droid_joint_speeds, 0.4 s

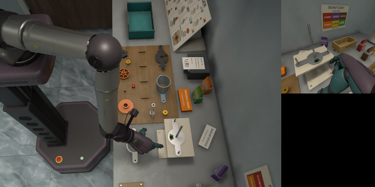R joints 26 79 -17 96 -30 -52 71, 524 -258 126, 44 36 -82, 65 -76 1, 60, tips 15 -4 125, 15 98 126, 6 43 74, -10 40 66, -22 39 59. Torso joints 944. Base. Camera 437 -541 1163, 4 43 -90, 100 -6 1

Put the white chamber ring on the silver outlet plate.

[0.24, 0.29, -0.04, 0.10, 0.12, -0.37, -0.16, 0.38, 0.000, 0.000, 0.000, 0.000, 0.000, 0.000, 0.000, 0.000, 0.000, 0.000, 0.000, 0.000, 0.000, 0.000, 0.000, -0.010, 0.000, 0.000, 0.000]
